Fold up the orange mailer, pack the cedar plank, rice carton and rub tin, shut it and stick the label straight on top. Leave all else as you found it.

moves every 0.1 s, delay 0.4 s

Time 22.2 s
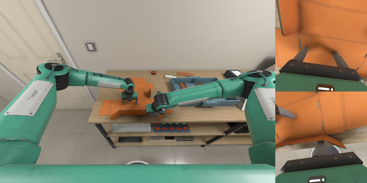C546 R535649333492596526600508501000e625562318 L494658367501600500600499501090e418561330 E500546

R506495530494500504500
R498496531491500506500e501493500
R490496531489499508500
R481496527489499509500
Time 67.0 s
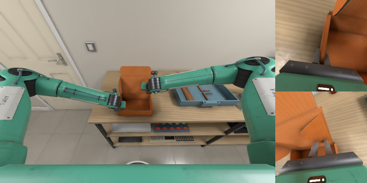C546 R523627377484577561598521500022e617551323 L475654355501590543600500499009e392560319 E500546

R519517482486499486500e490492504
R510510493
hold
R501500499499500499500
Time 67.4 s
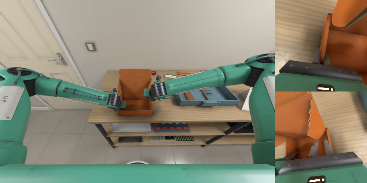C546 R529627358492586551600510500022e619545322 L474654356501590543600500499009e392560320 E500546

hold
hold
R518488490494500500500 L499505499500500500513
R537476479488500500500 L499497498
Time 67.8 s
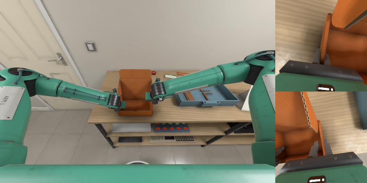C546 R533631355500590543600500500022e618544322 L475654355501590543600500499009e392560319 E500546

R546469473486500500500 L502476499500500500500
R547468470485500500500 L503456497
R545468470485500500500 L501450497e495468495
R545468471485500500500 L500451497499499500500
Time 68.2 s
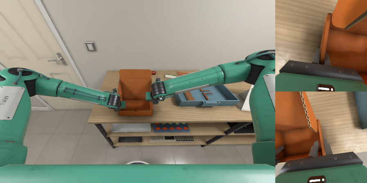C546 R539628351501593537600499500022e626541316 L474655354501591542600500499022e393560318 E500546

R545469473484500500500 L496461488490499500500
R543472474485500500500 L490470478483499500500
R526482483490500500500 L470475484486495499500
R508493492 L451477495493488499500e465490468
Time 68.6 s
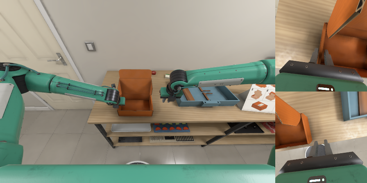C546 R555617341500598519600500500022e639537303 L474640354501591542600500499022e390552317 E500546

R499498498e498496501 L439479503496477499500e464492464
L436478506496469499500e469495466
L440478507495465499500e473497469
L442477509495465499500e478498472
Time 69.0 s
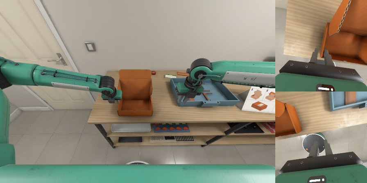C546 R571606332499600500600501500022e651537288 L466625349499597526600500505022e378542307 E500546

L441477511496465498500e480498472
L441478512497466498500
L441479512497467498500
L442479513498468497500
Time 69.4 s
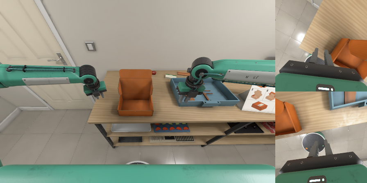C546 R572606332500600500600500500022e652535287 L440615351491598517588499548022e366539292 E500546

L443480514498468497500e491499484
L442481514498468497500
L443481514499468497500
L447483513500471497500
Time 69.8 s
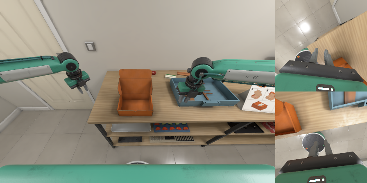C546 R572606332500600500600500500022e652535287 L415606357489599507555500584022e359540281 E500546

L466489508500482499500
L489496502
L501498500500499501500
hold
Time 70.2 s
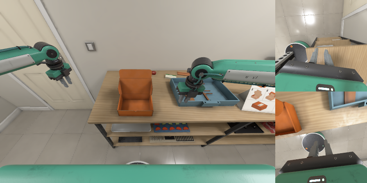C546 R572606332500600500600500500022e652535287 L391598363494600501510500599022e356541276 E500546

hold
hold
R500499499
R501499499 L501499498
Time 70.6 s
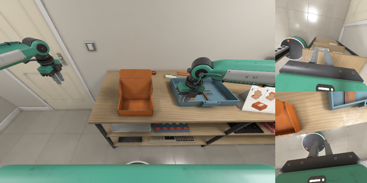C546 R572606332500600500600500500022e652535287 L385596365494600500500500600022e357541276 E500546

R502499498
L501498498
hold
hold
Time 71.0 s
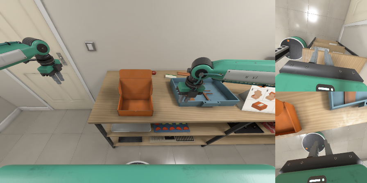C546 R572606332500600500600500500022e652535287 L385596365494600500500500600022e357541276 E500546

hold
B501499499
B503494496
B507488491
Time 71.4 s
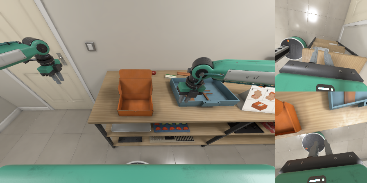C546 R572606332500600500600500500022e652535287 L385596365494600500500500600022e356541276 E500546

B511482486
B514476481
B518469477
B521463473
B523458469
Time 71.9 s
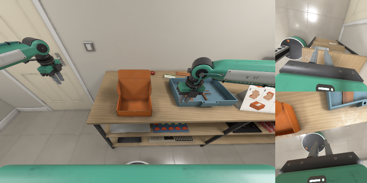C546 R572605332501600500600499500022e654535288 L385596365494600500500500600022e358541276 E500546

L501499498 B526453465
B528450462
B530446459
B532442456
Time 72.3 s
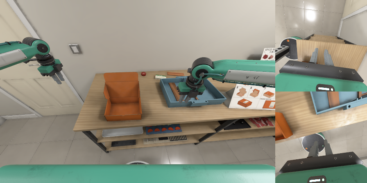C546 R572606332500600500600500500022e653535287 L385596365494600500500500600022e357541276 E500546

B534439454
B534437453
B535435451
B535434451
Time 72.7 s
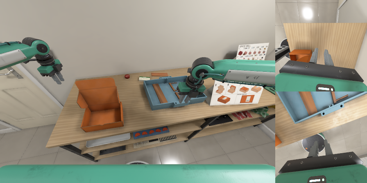C546 R572606332500600500600500500022e657535287 L385596365494600500500500600022e361541280 E500546

B535436452
B535436452
B535437452
B532440455
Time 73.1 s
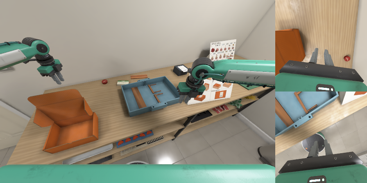C546 R572606331500600500600500500022e657535286 L385596364494600500500500600022e361541280 E500546

B532441456
B530446460
B528450462
B526454465
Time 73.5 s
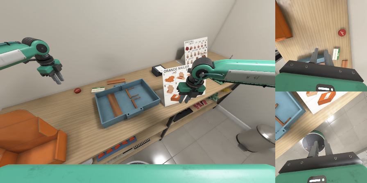C546 R572606331500600500600500500022e652535286 L385596364494600500500500600022e356541275 E500546

B523459469
B520464472
B517470477
B514476482
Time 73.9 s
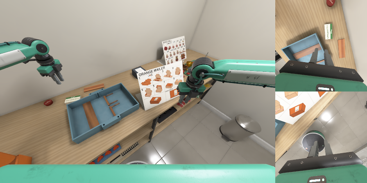C546 R572606331500600500600500500022e652535286 L385596364494600500500500600022e356541275 E500546

B511482486
R498499499 B506489491
B503495496
hold
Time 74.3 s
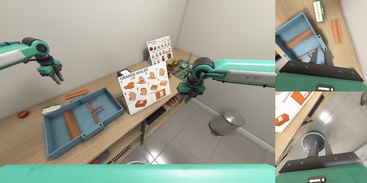C546 R572606331500600500600500500022e653535286 L385596364494600500500500600022e357541277 E500546

hold
hold
hold
hold
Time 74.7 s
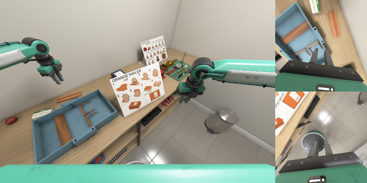C546 R572606331500600500600500500022e652535287 L385596364494600500500500600022e356541275 E500546

hold
hold
L486516509500493499540
L472533519500486498540
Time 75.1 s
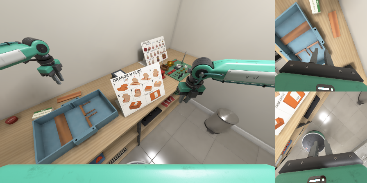C546 R572606332500600500600500500022e652535287 L385596365494600500500500600022e356541276 E500546

L466542524500482498540
L466542524501482499540
L466541523502482499522e511512523
L466539523502483499500
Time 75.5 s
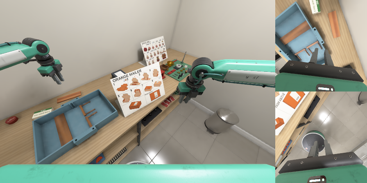C546 R572606332500600500600500500022e652535288 L381601368495600499493500600038e357543279 E500546

L465539523502482499500
L469537522502483499500
L479525514501489500500
hold
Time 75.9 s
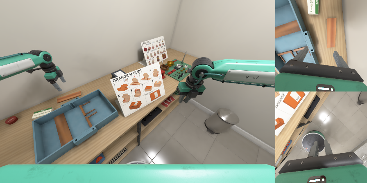C546 R572606332500600500600500500022e652535287 L367619378499600499467501594090e362549287 E500546

hold
hold
L500498499501500500500
L500502500
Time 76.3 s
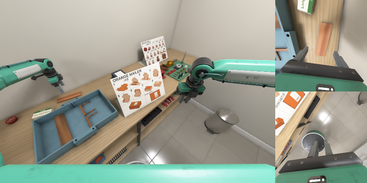C546 R572606331500600500600500500022e653535287 L357632385500600499450501587090e366555294 E500546

L500516501
L500530502500501500500
L499537502500502500500
L499537502e512519513
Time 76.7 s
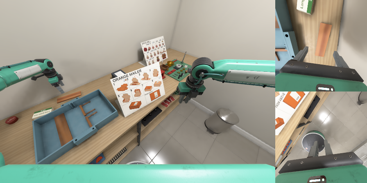C546 R572606331500600500600500500022e652535287 L356632386500600500450500587090e366555294 E500546

L499535500e512517512
L501530499
L501523498
L501516499
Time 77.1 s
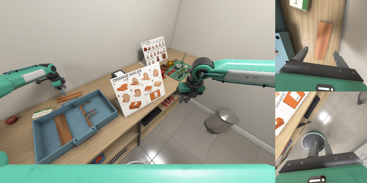C546 R572606331500600500600500500022e652535287 L356645387501600500451501587090e369562298 E500546

L501507499
hold
hold
hold
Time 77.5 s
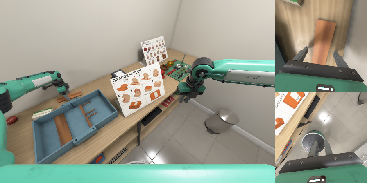C546 R572606331500600500600500500022e652535287 L356657387501600500451501587090e371567300 E500546

hold
hold
L501498499
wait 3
R501485499 L500498499500500501460
R501473499 L500498499500500501460
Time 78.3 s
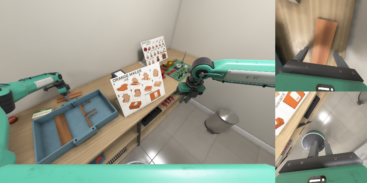C546 R572606331500600500600500500022e652535287 L356659387501600500451500587090e372568301 E500546

R500478499 L501498499500500500460
R500492498 L501498498500500500473
L501499499
L501497499
L501489499
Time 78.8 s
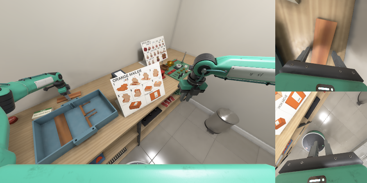C546 R572599331500600500600500500022e653533286 L356659387500600500451500587058e372568301 E500546

L501478499
L501466498
R501499499 L501456498
L501450498500500499500e494477495
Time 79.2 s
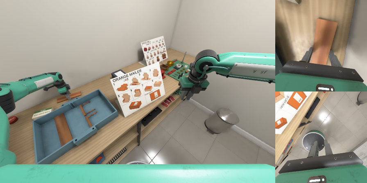C546 R572598331500600500600500500022e652533286 L356658387500600500452500587057e371567300 E500546

L503447498500501499500e496474494
L511445494500504500500
L520441490500507500500
L524440487499508500500
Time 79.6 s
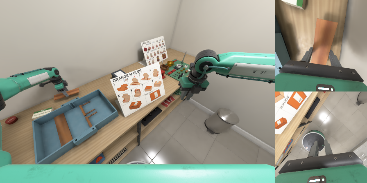C546 R572598331500600500600500500022e653533286 L356643387500600500451500587057e368559296 E500546

L525441487499509500500e496475489
L525440488499509499500
L525441488499509499500
L525441488500509500500
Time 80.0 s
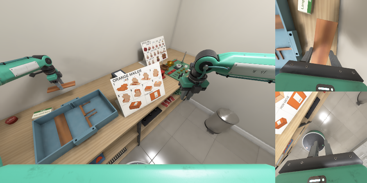C546 R572598331500600500600500500022e653533286 L361619384500600501458499591057e363548289 E500546

L525441488500509500500e503479496
L525440487499509499500e505478498
L523444488499508500500e506481500
L515464493500505500500e505487502
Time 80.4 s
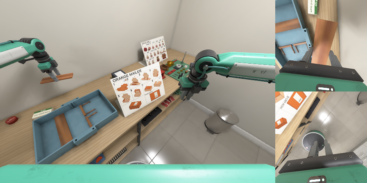C546 R572598332500600500600500500022e652533286 L371594379500600500470500595057e361539284 E500546

L506487497
hold
hold
hold
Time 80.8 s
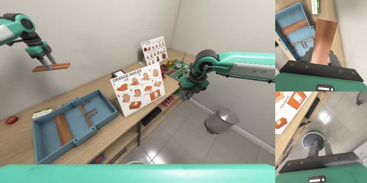C546 R572598332500600500600500500022e652533286 L380571375500600501482499598057e363531283 E500546

hold
hold
R502500498
hold
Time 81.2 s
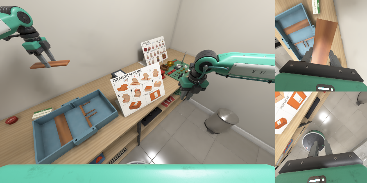C546 R572598332500600500600500500022e653533286 L381570375500600500482500598057e363531283 E500546

hold
hold
B499500502
B498500509
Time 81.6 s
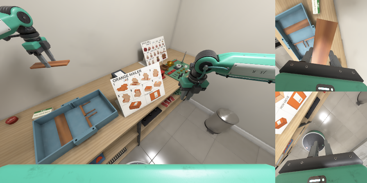C546 R572598331500600500600500500022e653533286 L381570375500600500482500598057e363531283 E500546

B495500520
B492501531
B489501541
B486501551
B484501559
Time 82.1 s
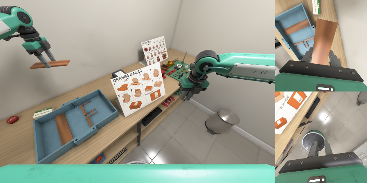C546 R572599331500600500600500500022e652533286 L381570374500600500482500598057e362531281 E500546

B482501565
B481500572
B480500576
B479501580
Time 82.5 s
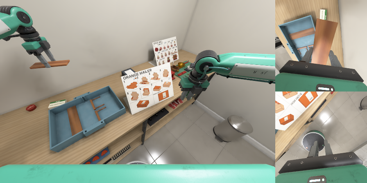C546 R572599331500600500600500500022e653533285 L381570374500600500482500598057e363531282 E500546

B478501582
B478501581
B478501580
B479500578
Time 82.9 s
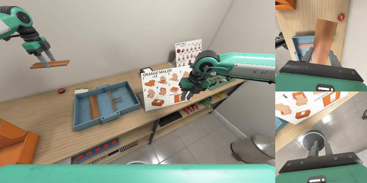C546 R572599331500600500600500500022e650533288 L381570374500600500482500598057e361531277 E500546

B481500573
B482501568
B484501561
B486501553
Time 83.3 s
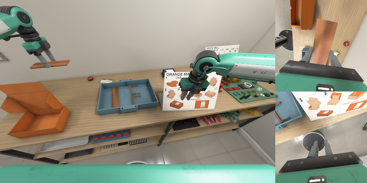C546 R572598331500600500600500500022e651533288 L381570374500600500482500598057e361531278 E500546

R501499499 B488500543
B491500533
B494500523
B497501512
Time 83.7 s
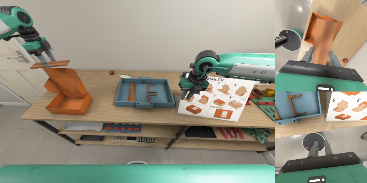C546 R572598331500600500600500500022e652533288 L381570375500600500482500598057e362531280 E500546

hold
hold
hold
hold
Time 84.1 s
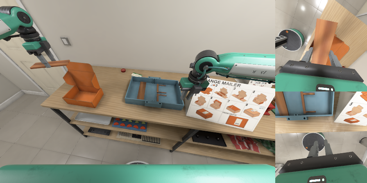C546 R572598332500600500600500500022e652533286 L381570375500600500482500598057e363531283 E500546

hold
hold
hold
L502503499500501500500
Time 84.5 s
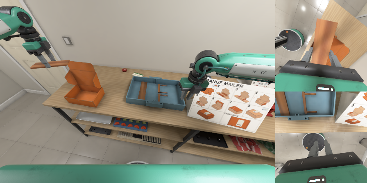C546 R572599331500600500600500500022e653533285 L381570375500600500482500598057e363531283 E500546

L506522498500504500500
L511543496500507500500
L513555495500509500500
L514556496500510500500e497516502
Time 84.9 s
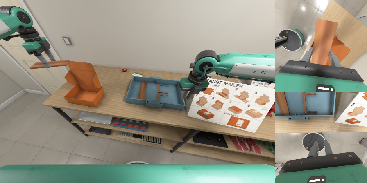C546 R572598331500600500600500500022e653533286 L381570375500600500482500598057e363532283 E500546

L514554496500510500500e499514504
L514555496500510500500e500516505
L514554496501510500500e501517507
L514556496501510500500e502517508
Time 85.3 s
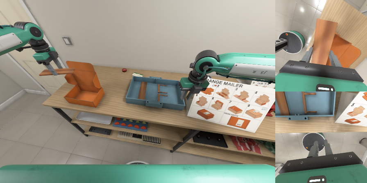C546 R572598331500600500600500500022e653533286 L385589374500600500493500600057e361539283 E500546

L514554496500509499500e504517511
L512551496500509500500e505518512
L508532498e504510508
hold
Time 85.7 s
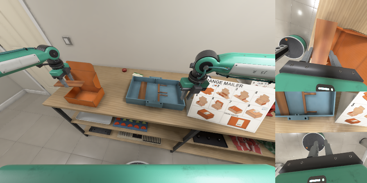C546 R572598331500600500600500500022e653533286 L390610373499600500506500600057e360544284 E500546

hold
hold
hold
L500499499
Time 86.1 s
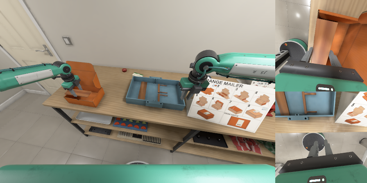C546 R572598331500600500600500500022e653533285 L395631372499600500518500598057e361550287 E500546

L500500499
hold
hold
hold
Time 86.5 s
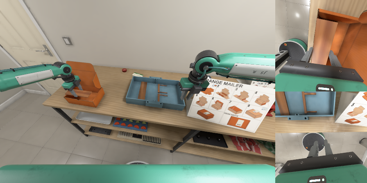C546 R572599331500600500600500500022e653533286 L395630372500600500518500598057e361550287 E500546

L502509512
L504521524
L504533521
L502540511
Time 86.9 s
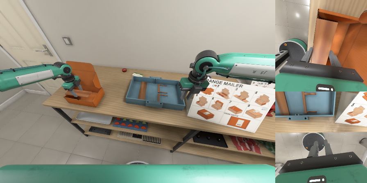C546 R572599331500600500600500500022e653533286 L395631372500600500518500598057e361550287 E500546

L500542502e510518513
L500539498e509517511
L500531498e508513509
L500520499e506512507
